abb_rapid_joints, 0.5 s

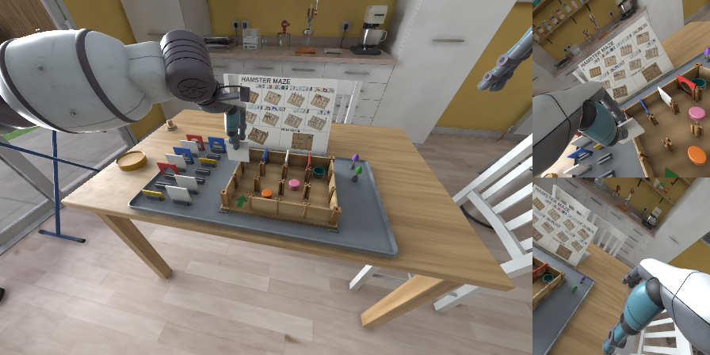R joints 128 67 -56 113 -102 95 -138, 693 -350 367, 0 0 -100, 100 0 0, 119, tips 21 -14 152, 30 130 154, 6 130 155. L joints 131 60 -85 124 61 -79 66, 718 204 183, 4 0 -100, -100 0 -4, 0, tips 21 -46 153, 30 -66 155, 6 -67 155. Torso joints 270. Base. Head 12 42. Camera 263 17 475, 73 15 -67, 21 -98 0
T_ROB_R: MoveAbsJ [127.8,66.8,-56.3,113.3,-102.3,95.4,-138.1], vmax, fine, tool0;
T_ROB_R: g_MoveTo 119.0;
T_ROB_R: Set_thumb [21.3,-13.6,151.9];
T_ROB_R: Set_index [29.9,129.6,153.6];
T_ROB_R: Set_middle [5.7,130.3,154.5];
T_ROB_L: MoveAbsJ [131.0,59.7,-85.1,123.8,60.9,-79.0,66.5], vmax, fine, tool0;
T_ROB_L: g_MoveTo 0.0;
T_ROB_L: Set_thumb [21.4,-46.5,153.0];
T_ROB_L: Set_index [29.9,-66.2,154.9];
T_ROB_L: Set_middle [6.4,-67.0,154.7];
Set_torso [269.7];
Set_base [0.0,0.0,0.0];
Set_head [12.0,42.1];

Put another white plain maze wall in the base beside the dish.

T_ROB_R: MoveAbsJ [127.6,66.9,-56.3,113.4,-102.3,95.2,-138.1], vmax, fine, tool0;
T_ROB_L: MoveAbsJ [131.1,44.2,-86.1,119.4,57.6,-84.5,76.2], vmax, fine, tool0;
T_ROB_L: g_MoveTo 0.2;
T_ROB_L: Set_thumb [23.4,-63.9,147.1];
T_ROB_L: Set_index [29.2,-54.4,150.6];
T_ROB_L: Set_middle [6.6,-61.3,152.2];
Set_torso [271.1];
Set_base [0.1,0.1,0.0];
